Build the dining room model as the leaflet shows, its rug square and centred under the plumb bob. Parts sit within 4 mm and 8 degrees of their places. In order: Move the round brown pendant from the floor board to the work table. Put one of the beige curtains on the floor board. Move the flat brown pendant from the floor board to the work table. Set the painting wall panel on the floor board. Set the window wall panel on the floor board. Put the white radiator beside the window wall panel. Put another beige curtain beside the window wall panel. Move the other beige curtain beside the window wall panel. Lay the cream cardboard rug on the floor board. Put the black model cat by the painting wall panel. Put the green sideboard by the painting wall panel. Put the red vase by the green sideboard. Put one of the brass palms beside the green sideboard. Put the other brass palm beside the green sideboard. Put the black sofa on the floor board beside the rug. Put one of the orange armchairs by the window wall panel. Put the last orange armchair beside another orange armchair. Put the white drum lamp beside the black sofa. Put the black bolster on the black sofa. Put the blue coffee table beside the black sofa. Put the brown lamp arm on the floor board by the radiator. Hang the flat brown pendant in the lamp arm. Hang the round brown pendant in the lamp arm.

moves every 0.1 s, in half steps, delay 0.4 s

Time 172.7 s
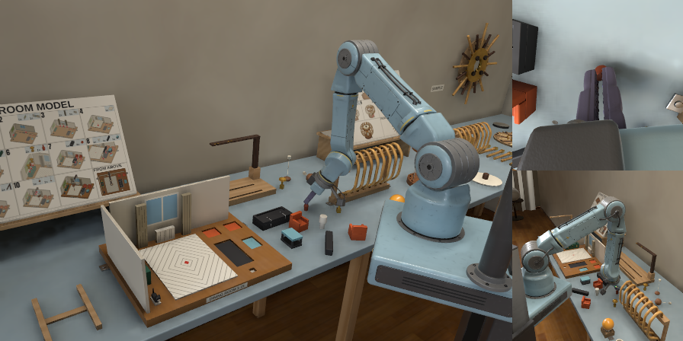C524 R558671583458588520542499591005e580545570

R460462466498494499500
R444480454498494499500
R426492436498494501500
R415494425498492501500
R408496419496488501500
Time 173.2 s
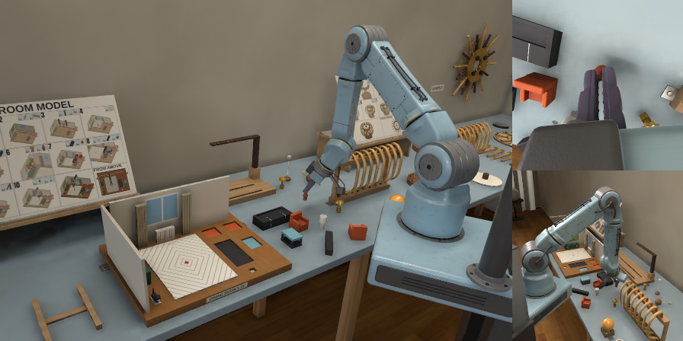C524 R552658577457588518539500592005e582532562

R404496418496488499500
R408496419496488501500
R407494416498488501500
R406494418496486501500
R406494418496486501500
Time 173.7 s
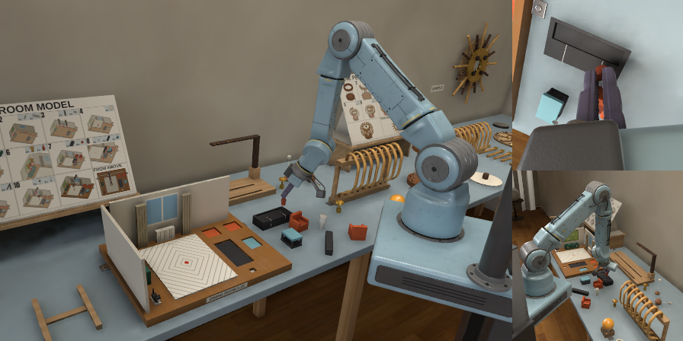C524 R528656557455589512531503595005e566531548

R408494419495486503500
R409494417495486503500
R406494418495486503500
R406494418497486503500
R406494418497486503500
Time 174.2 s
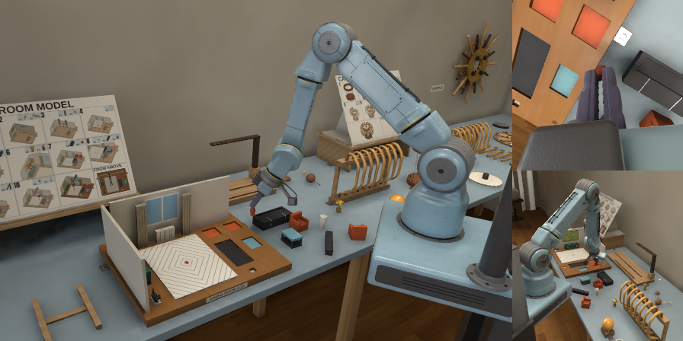C524 R503655535453588502518507598005e553532533

R408494419495488503500
R406494418495488503500
R408494419497488503500
R407494416497488503500
R406494418497488503500
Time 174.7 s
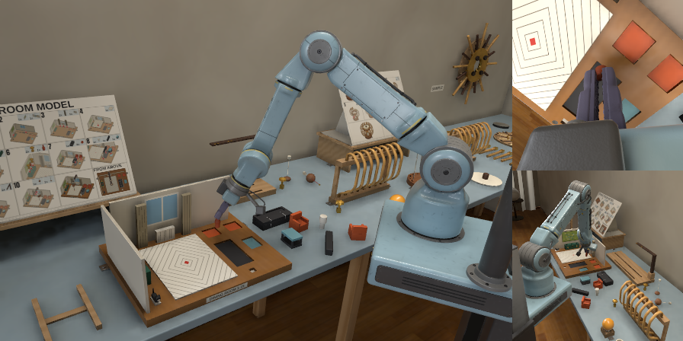C524 R477653513452587493506512599005e544537521

R408494421497490503500
R410494421497492503500
R415496425497492503500
R425498434498494501500
R444508454499496502500
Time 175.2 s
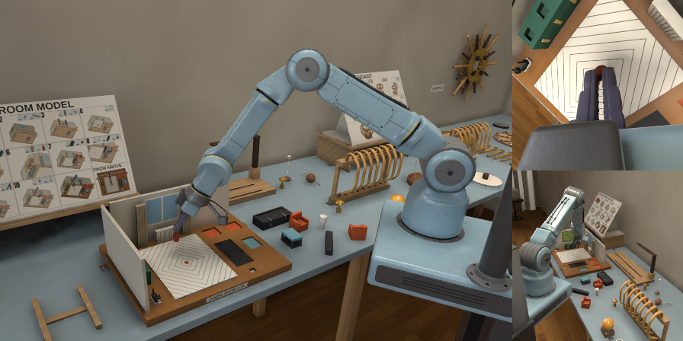C524 R452652490451586485495514599005e534548510

R468518473
R488514491
R496504499
R499500502
hold
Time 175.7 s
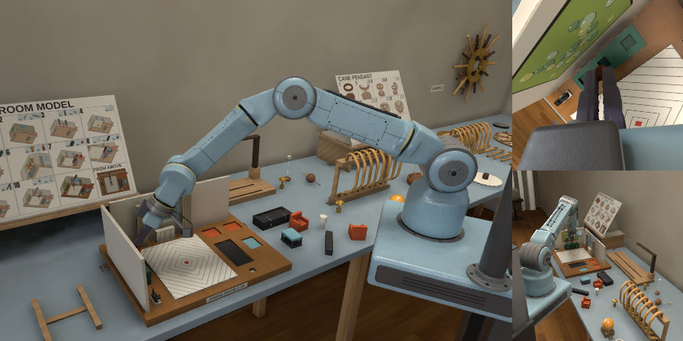C524 R437653477450585482490515598005e527562500

hold
R501504502501500496500
R501510502502500492500
R499512502
R499510502
R501508504501500498500
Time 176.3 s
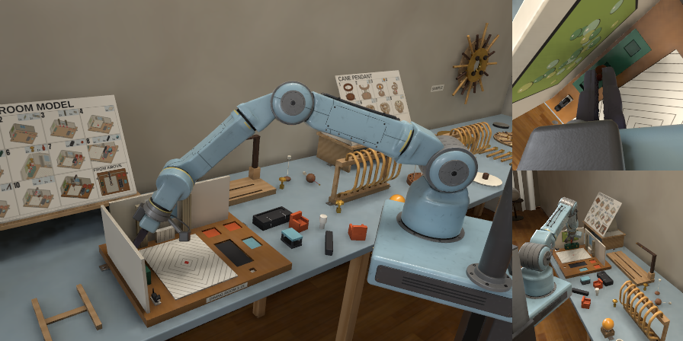C524 R437654477450585482491515598005e527563499

R503504505502500499500
R500506500519500497500
R500506492533500494500
R498508491526500495500
R499508496
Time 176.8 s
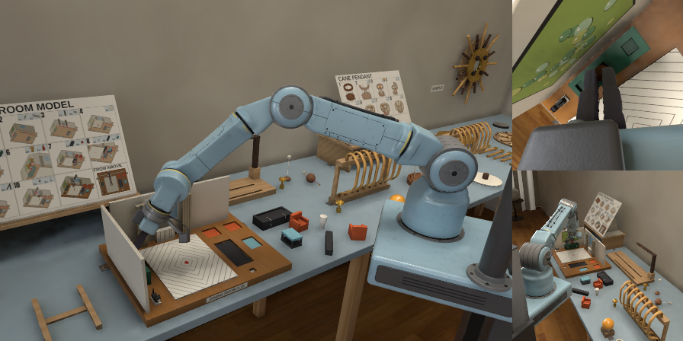C524 R437656478454587483491514599005e526565499

R500508500
hold
hold
hold
R502504501500500500513
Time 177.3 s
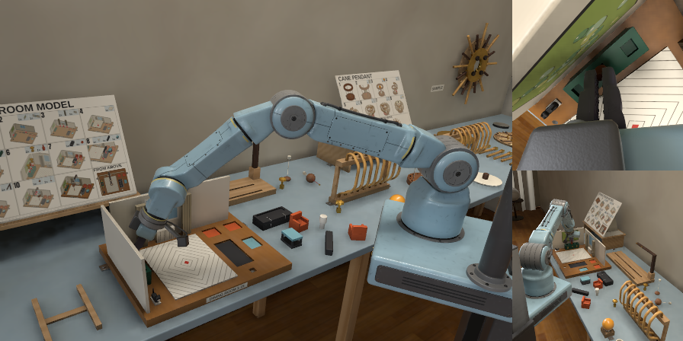C524 R437658477456590498491498600005e526566487

hold
hold
hold
hold
hold
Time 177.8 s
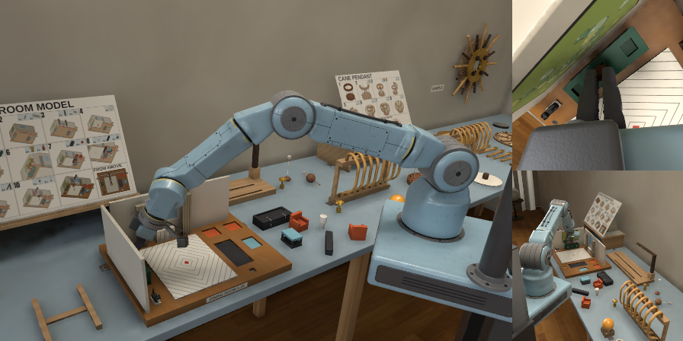C524 R437658477455589498491498600009e526566487

hold
hold
R501496496
R504490493
R510480494
R516474502501500498515
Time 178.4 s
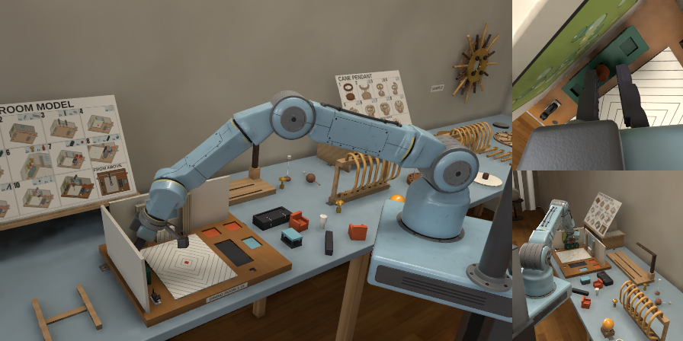C524 R437658477456590498491498600019e526566487

R528476512
R543486524502498499500
R566496539507496496500
R588502549511494491500
R604506558514492487500
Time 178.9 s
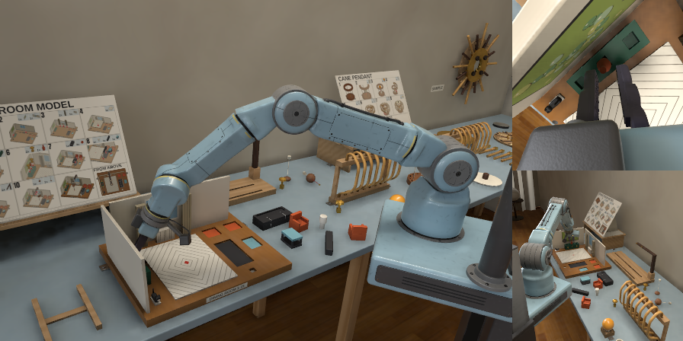C524 R439654476456590498491498600022e528559487

R609508563514490485500
R611508564515488483500
R613508564517488484500
R616508563519486482500
R614508562518484478500
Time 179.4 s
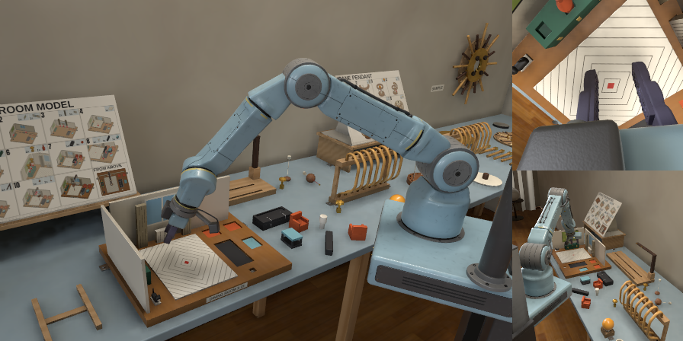C524 R461654489462593504486490598034e535544490

R611508566519484476500
R612508568519484476500
R607506573517484476500
R598508583518484474500
R588508597518484472500
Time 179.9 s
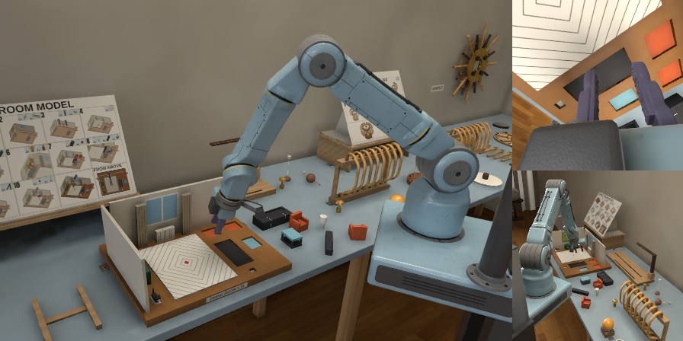C524 R495656508479596516469478592034e541534490

R576506600516484471500
R563506611514484471500
R553508618514484473500
R539506623512484472500e494524575
R530504624512484472500e498526582
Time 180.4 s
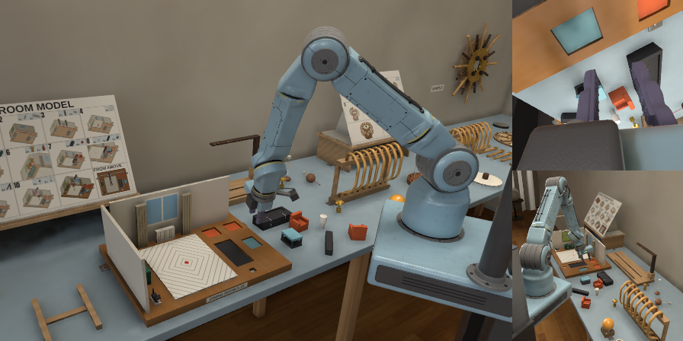C524 R518657528497596529452474583034e542533494

R524506625510486472500e499530581
R519506621509486474500e498534574
R518504623509488475500
R520504624507490475500
R520504626506490477500
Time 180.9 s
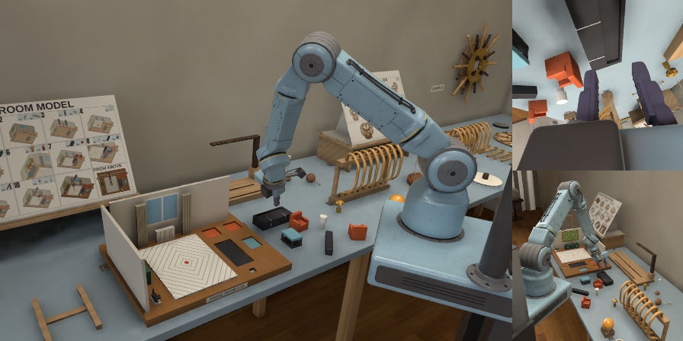C524 R531659560517590540434480572034e540539515

R518506623506490479500
R519504621505492481500
R519506613504494485500
R518514592503496490500
R516522564501496496500
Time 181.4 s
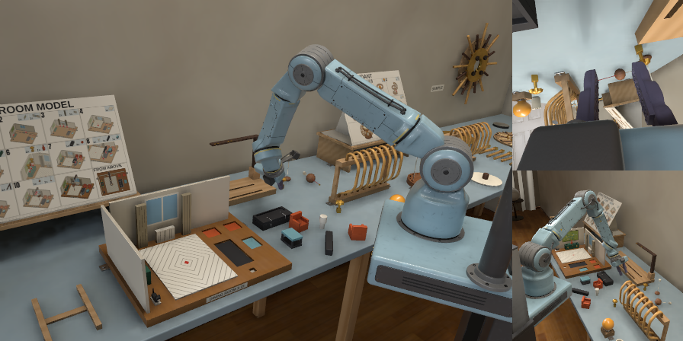C524 R536660594533581548423493564034e542551535

R509516534
hold
hold
hold
R502502499500486500500
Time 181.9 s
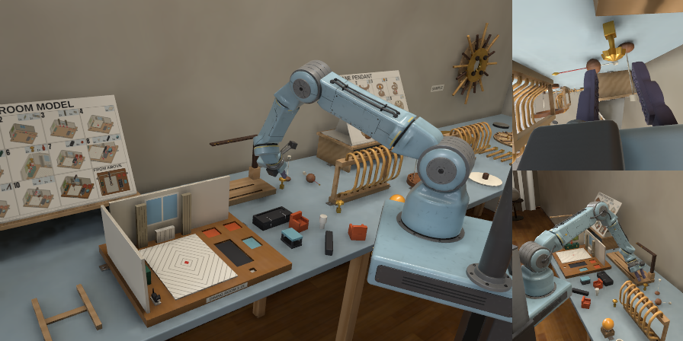C524 R541664619539577551420500560034e546561548

R506506500500472500500
R510518509500480500500
R513530520
R513530522
R508522515
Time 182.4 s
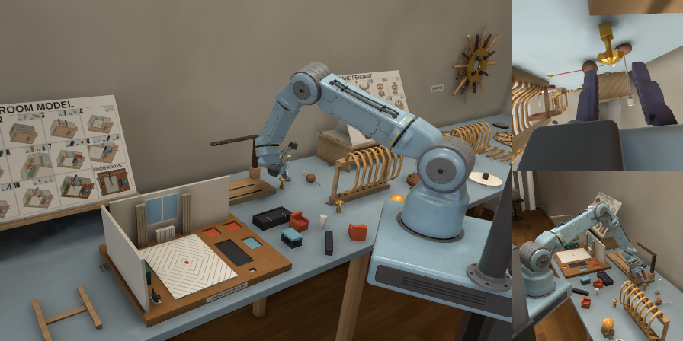C524 R542664619535577554416500554034e545560546

R502510509
R496504505
hold
hold
R500500500500498500466
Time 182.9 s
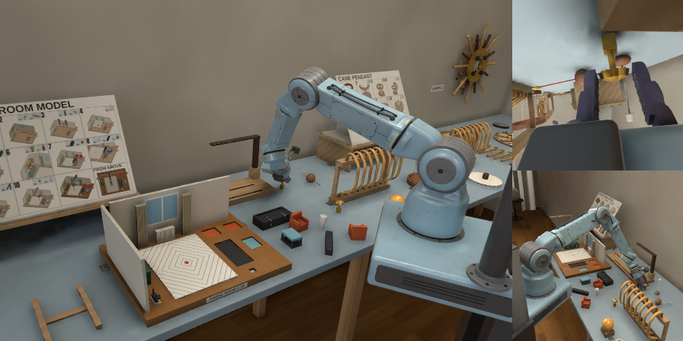C524 R544670623532576556413500549034e545566550

hold
R500500500500500500500
hold
hold
hold
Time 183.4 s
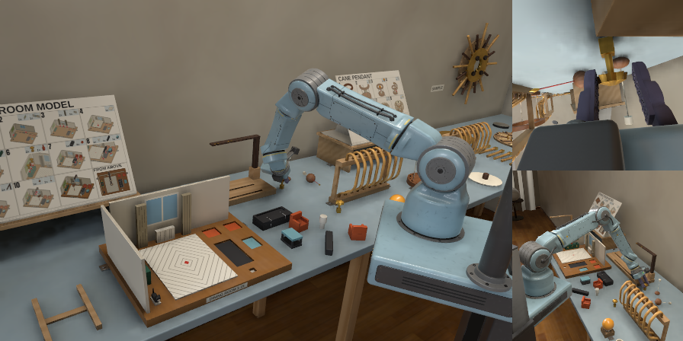C524 R544671623531576556413500549027e545566550

hold
hold
R500472500500502500500
R501446498501504504500
R497430489501508511500
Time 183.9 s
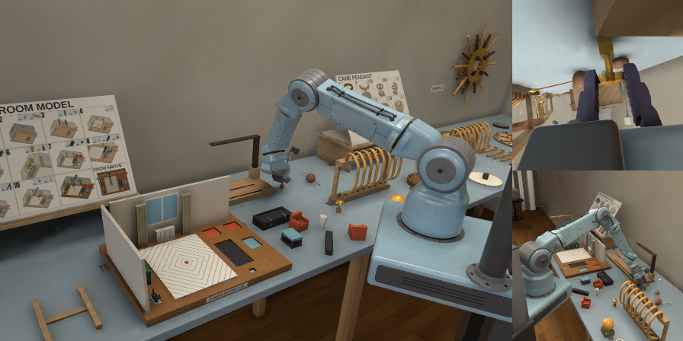C524 R544671623531576556413500549025e545566550

R494432478500514515500
R489446458501518519500
R484464438502522523500
R476484413503530528500
R471496393501538535500
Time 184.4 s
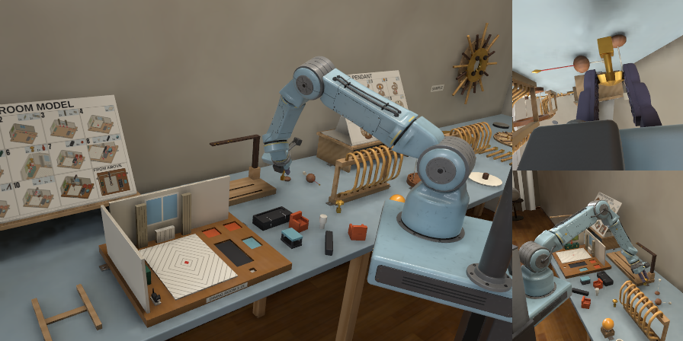C524 R543658621530578555416494554025e548553547

R469500378499546541500
R469502371498552545500
R468502373496556546500
R467502371493562548500
R468502373489566547500
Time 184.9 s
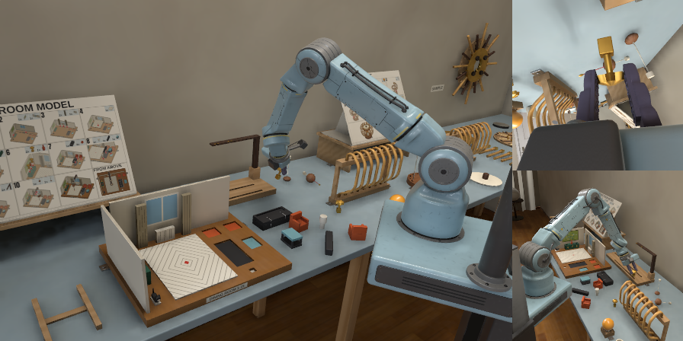C524 R536653593519586547447469579025e546541531

R465502372487570548500
R463502376483572545500
R460502379480570542500
R449500384479572540500
R438498392475572537500
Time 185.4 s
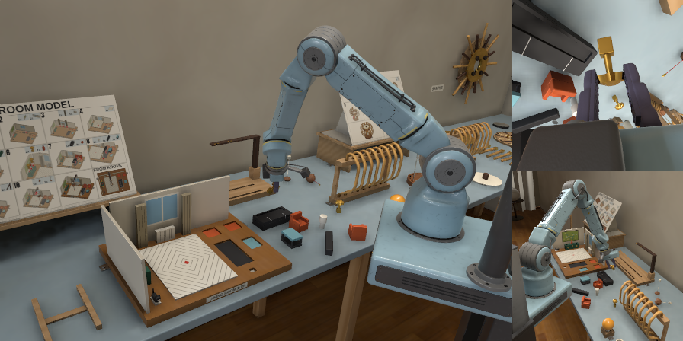C524 R527653558502594533517467593025e544533513

R424498398472572534500
R413498408468574533500
R404498418465574528500
R395498428464572525500
R385496435461570522500
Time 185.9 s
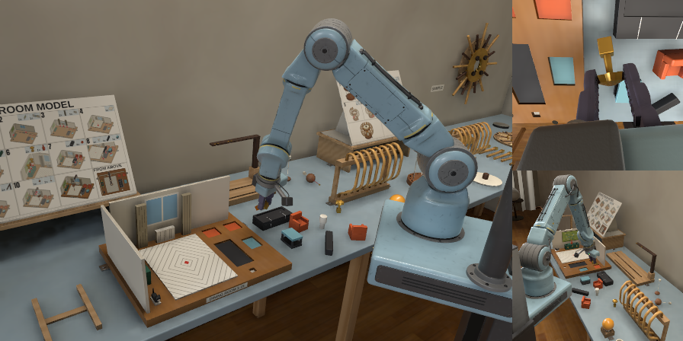C524 R513653531486597518574499567025e546528504

R377496441457572521500
R374496447456568517500
R374494445456564515500
R376494445458560511500
R376494447458556509500
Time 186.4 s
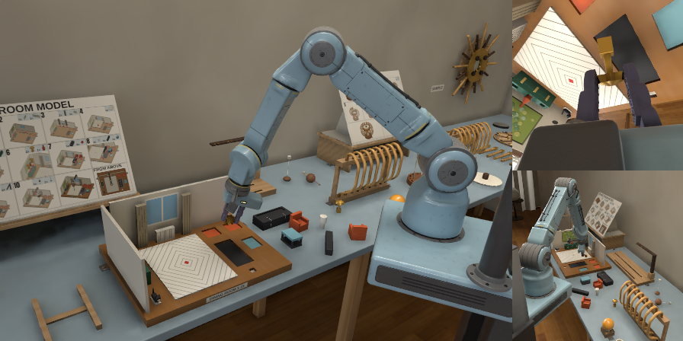C524 R484653512469595499595531500025e542534505

R376496447461550508500
R377496448461546506500
R387496452468536504500
R401498460475528501500
R431508473483516502500
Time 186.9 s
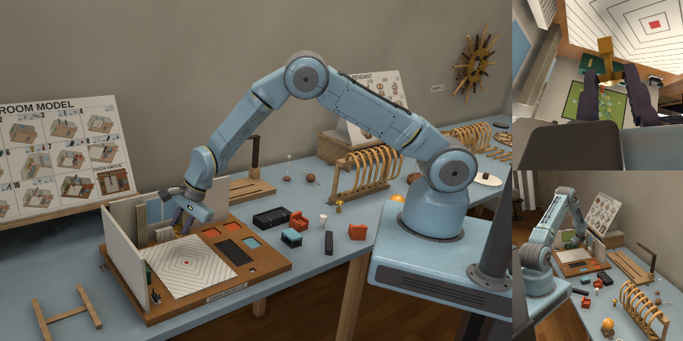C524 R451651497456588484575526439025e532550497

R459518485491508502500
R481514495
R494506498
hold
hold
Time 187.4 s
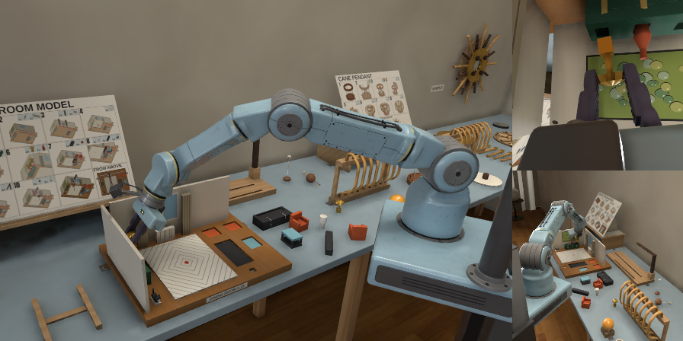C524 R429653487450584477558512419025e525570489

R499500502
hold
R499502502
R499506502
R499510504
R499510502
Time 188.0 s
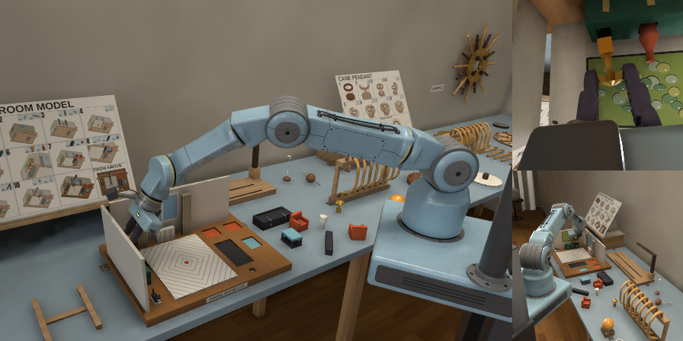C524 R429654487450584477558513420025e525571489

R499506498
R498502493
R499506496489500501500
R501508504472500505500
R503508511467500506500
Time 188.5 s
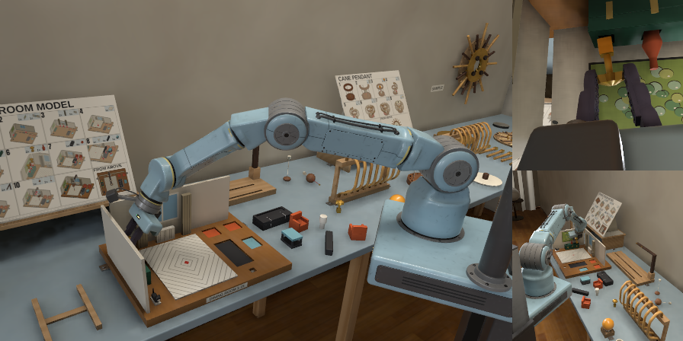C524 R428656487450584477558513420025e524573489

R502508509
R499506502
hold
R499502502
hold
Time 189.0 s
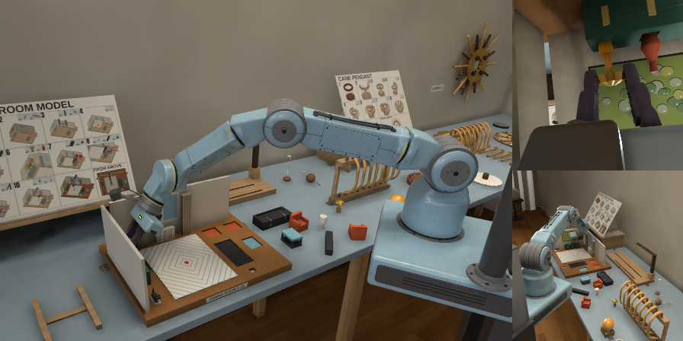C524 R429658488448577463558500419025e524576499

hold
R499502502500500500510
R499502502500500500509
hold
hold
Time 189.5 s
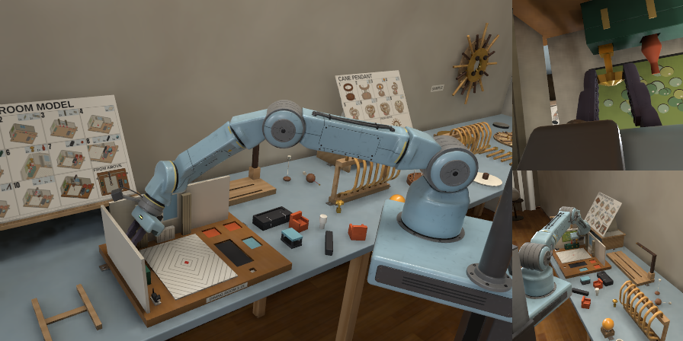C524 R429658488448577463558500419025e524576499

hold
hold
R501494504
R504486509
R511478513
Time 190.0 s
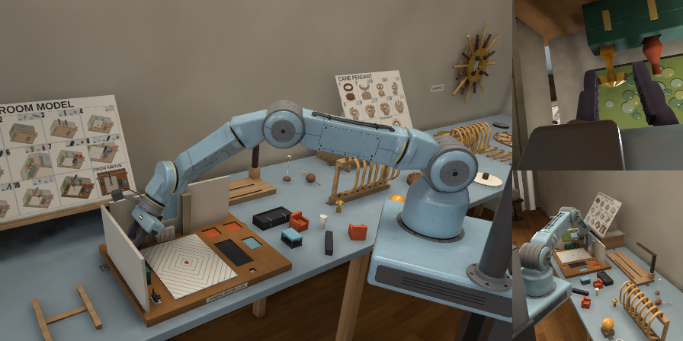C524 R428658488448577463558500419035e524576500

R519474514
R528476512e514452525
R540482513502498499500
R560492529505498497500
R579502546506498493500
R596506559509498490500
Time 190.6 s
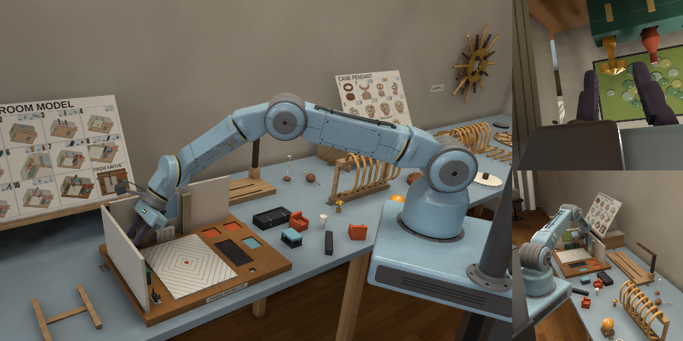C524 R432653491448577463558500419035e526568503

R608508567511496489500
R613508570514496487500
R615508573516496486500
R613508570517496484500
R615510573517496482500
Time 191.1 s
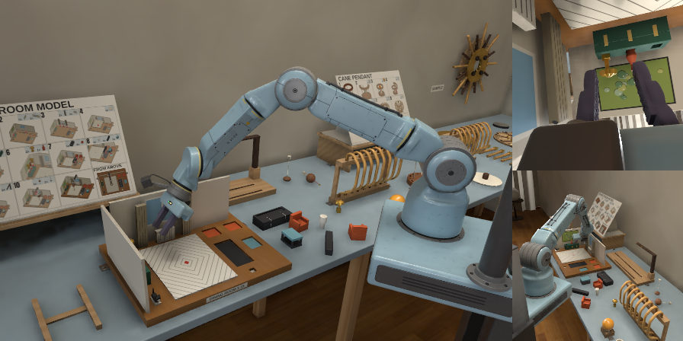C524 R452653502452582467560503420035e534551516

R615510573517496482500
R613508570517494482500
R615508573518494480500
R612510574518494478500
R614510575520496479500
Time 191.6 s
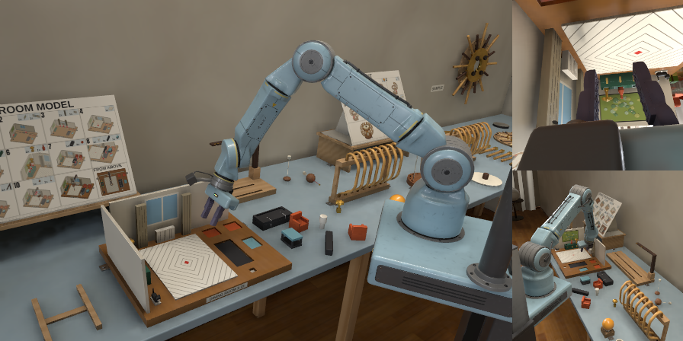C524 R486655523467592480564506423035e544538524

R614508575520494481500
R617506573518494480500
R616508575517494478500
R613508572516496479500
R614508575516496479500
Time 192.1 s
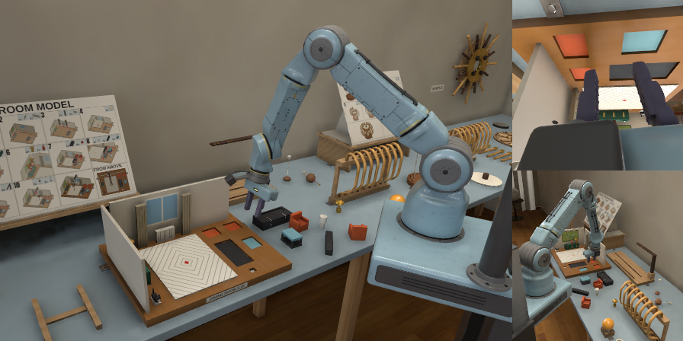C524 R517657542484599495569507428035e551531527

R614506575515496481500
R613506572515494481500
R615506573513496483500
R613506572512496485500
R608506569510496486500
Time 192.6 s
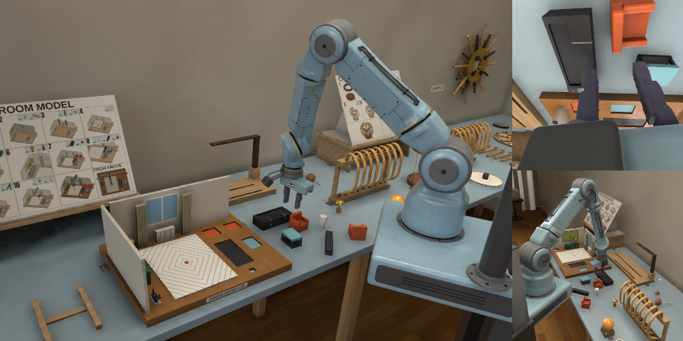C524 R548658561502600509574504433035e555530533

R599506562508498488500
R574516547506498493500
R547526532503500497500
R522520517
hold
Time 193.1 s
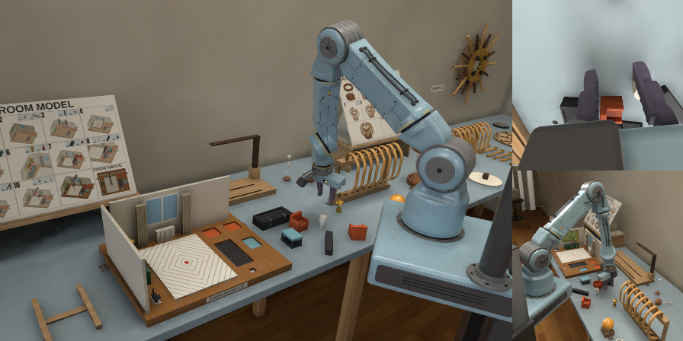C524 R577660580515597519577500436035e563533547

hold
hold
R500498494506474500500
R501496488513448499500
R502494486517434498500e516494509
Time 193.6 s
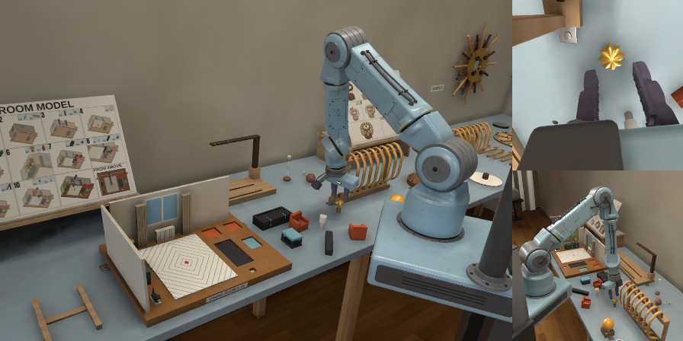C524 R584664584517597520577500436035e567536554

R499494487519430497500e503502503
R499494487521432493500e488510499
R501496488521438491500e478518498
R500506492516458494500e478526504
R501516496509478498500e483530510
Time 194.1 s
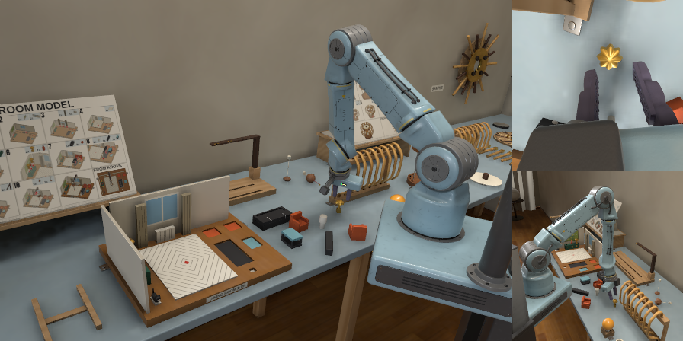C524 R584663582507594534595504470035e570535555

R502512499504492499500e490520508
Re498508501
R500500500500500500500
hold
hold
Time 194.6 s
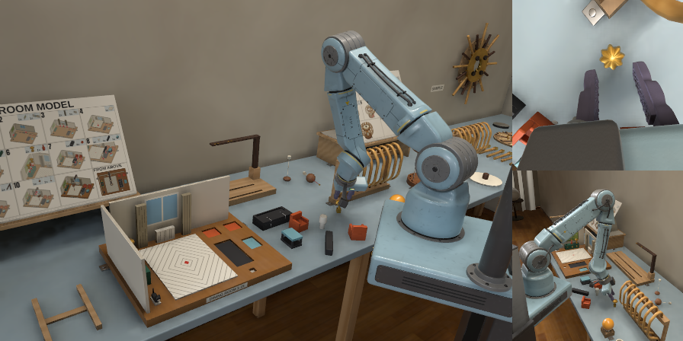C524 R584664580495588547599500511035e565541557

R499518512
R498532522
R496534522
R499524512
R502512507
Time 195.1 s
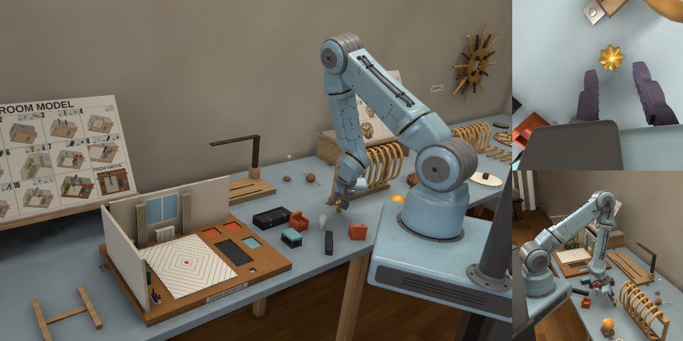C524 R584664580495588547599500511035e565542557

R505504504
hold
hold
R500500500500500500465
hold
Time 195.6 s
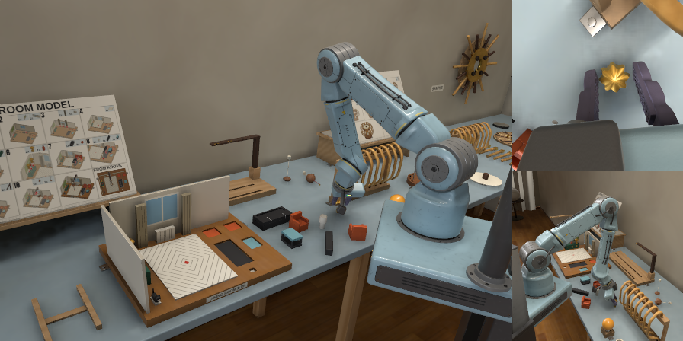C524 R584671584495588547599500511035e565547561

hold
hold
hold
hold
hold
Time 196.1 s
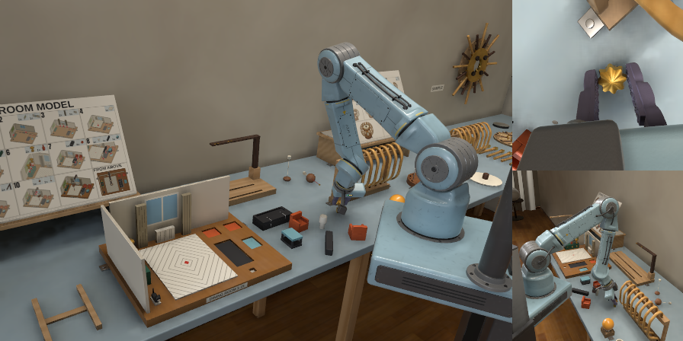C524 R584671584495588547599500511027e565547561

hold
R500474500
R499446498
R490426491
R476424481
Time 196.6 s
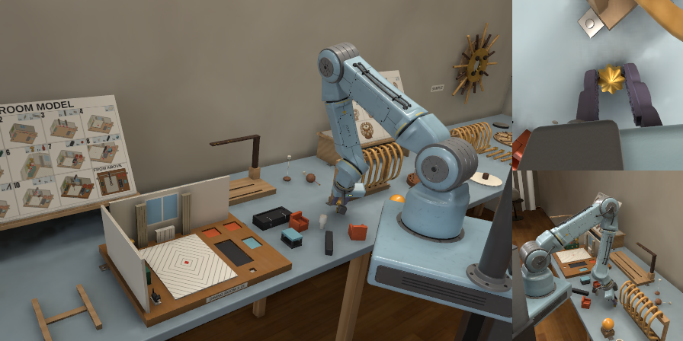C524 R584671584495588547599500511026e565548561

R454442463
R434468445
R415486431
R407496425500498500500
R402500419495488496500
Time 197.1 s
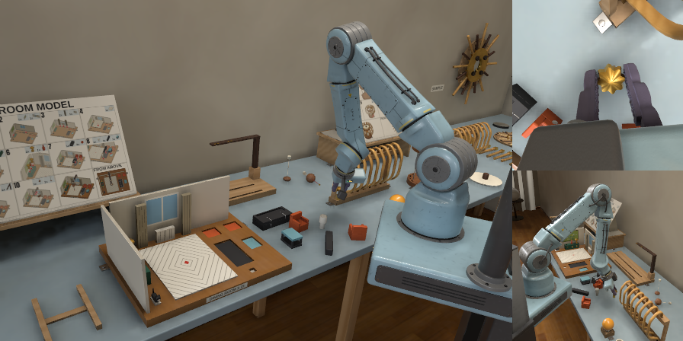C524 R577654578495588547599500511026e567530548

R402500417491476494500
R401498415488466492500
R400500417486460492500
R400500419483454493500
R399500414483448495500
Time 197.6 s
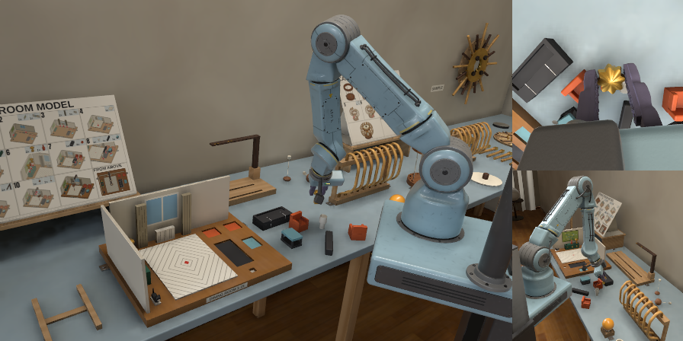C524 R554653559493590544598498520026e552527521

R401500415485444496500
R401500415484442498500
R399498414485438502500
R399498414486436505500
R399498414486434506500
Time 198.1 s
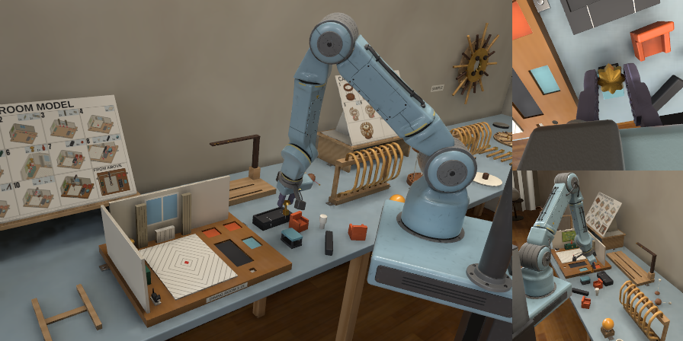C524 R527653536483595525580498560026e549525506

R400498417487436511500
R400496417488436515500
R401498415489438516500
R400496417493440519500
R399496416494442523500
